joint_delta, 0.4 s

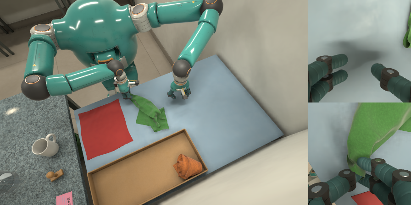R joints 121 29 -90 116 -92 73 -55, 336 67 57, 6 5 -100, 98 -20 5, 0, tips 0 -3 146, 12 5 147, -12 3 148. L joints 113 93 -94 120 -84 76 -44, 434 329 93, 0 4 -100, -6 -100 -4, 30, tips 0 23 145, 12 -23 146, -12 -23 146. Torso joints 403. Base. Camera 804 137 833, -44 7 -89, 25 97 -5

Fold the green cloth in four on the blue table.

Rt500518490i500486493m500483491 L519361525478509518702501t500501501i500499501m500499501 B500500500
